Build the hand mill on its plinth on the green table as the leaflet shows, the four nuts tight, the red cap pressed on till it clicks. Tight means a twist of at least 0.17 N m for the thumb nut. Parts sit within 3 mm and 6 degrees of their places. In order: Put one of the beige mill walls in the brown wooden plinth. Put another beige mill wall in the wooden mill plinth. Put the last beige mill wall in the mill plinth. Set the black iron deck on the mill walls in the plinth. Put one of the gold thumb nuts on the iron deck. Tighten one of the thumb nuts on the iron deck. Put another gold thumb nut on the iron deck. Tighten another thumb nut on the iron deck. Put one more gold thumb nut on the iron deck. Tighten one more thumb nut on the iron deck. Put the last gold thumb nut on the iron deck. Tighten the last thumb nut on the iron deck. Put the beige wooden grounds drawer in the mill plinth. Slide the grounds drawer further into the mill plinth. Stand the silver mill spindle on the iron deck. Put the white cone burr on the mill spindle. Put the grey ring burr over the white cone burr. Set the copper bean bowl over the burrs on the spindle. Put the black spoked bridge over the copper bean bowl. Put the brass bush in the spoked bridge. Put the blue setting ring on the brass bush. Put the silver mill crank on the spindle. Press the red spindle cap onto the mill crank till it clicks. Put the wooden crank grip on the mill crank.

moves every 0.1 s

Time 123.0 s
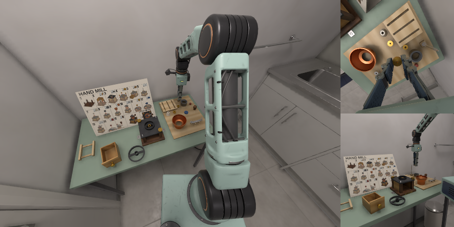C550 R514630392500600502492498600023e527523316

R471491452498455500500
R469493453498454500500
R468494454499454500500
R468496456499455500500
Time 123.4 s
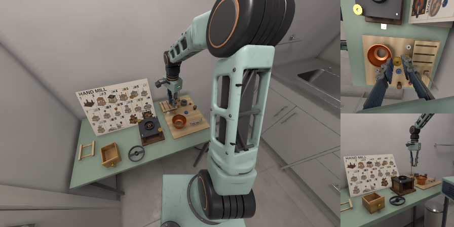C550 R501627372501600501430500572023e527513303

R466498455499454500500
R464500456499454501500
R464501457499454501500
R463502459499455500500
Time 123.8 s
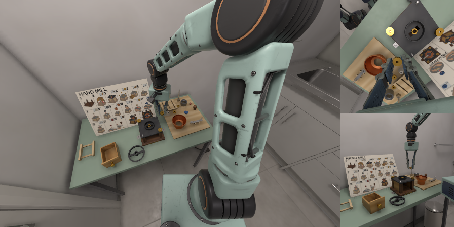C550 R485628353500600501401500511023e526509295

R462504460499455500500
R461507461499455500500
R462509462499456500500
R462512465499458501500
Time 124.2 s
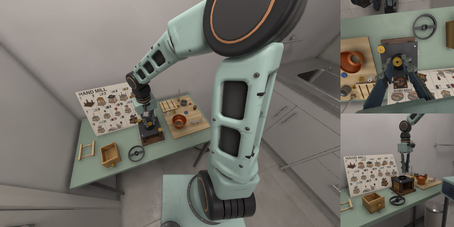C550 R468631337501600500416501446023e523508293

R466515470499463501500
R474517478500473501500
R485517487500485501500e495509516
R494512494500493501500e500508514
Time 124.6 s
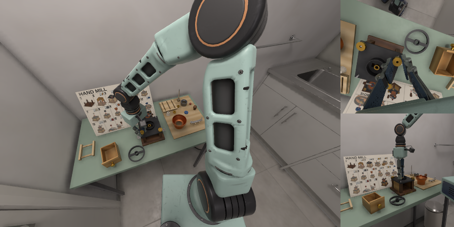C550 R459638329501600500440501420023e519512299

R498504499
R499500500500500500500
hold
hold
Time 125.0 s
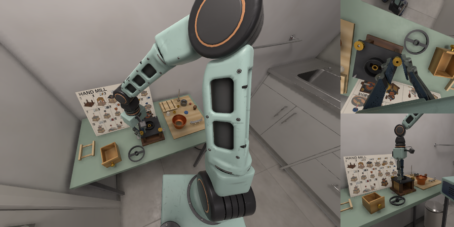C550 R459639329500600500440501420023e519513301

R501501500
R501501499
R501503499
R500506500
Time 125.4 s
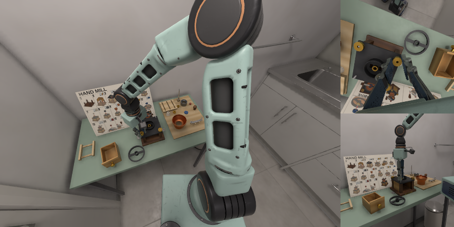C550 R459639329500600500440501420023e519513301

R500508500
R500508500
R500505500
hold
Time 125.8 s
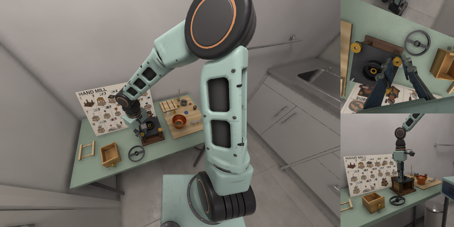C550 R459642329500600500440500420023e518514303

R500500500
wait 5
R500501500
hold
hold
R500501500501511500500
R499501500501525500500
R499501500500539500500
